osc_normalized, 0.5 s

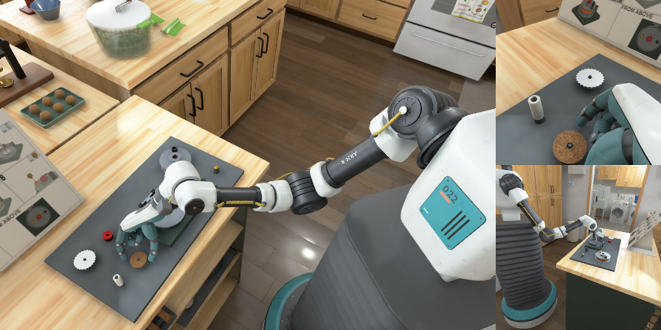R 614 -234 33, 19 53 -82, 94 -34 0, 32, tips 15 15 124, 15 79 125, 6 44 74, -10 40 66, -22 39 59. Camera 505 149 798, -24 -59 -77, -95 31 6

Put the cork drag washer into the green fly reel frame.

[0.007, 0.016, -0.025, 0.000, 0.000, 0.000, 0.40, 0.000, 0.033, 0.000, 0.000, -0.033, 0.000, 0.000, 0.000, 0.000, 0.000, 0.000, 0.000, 0.000, 0.000, 0.000]
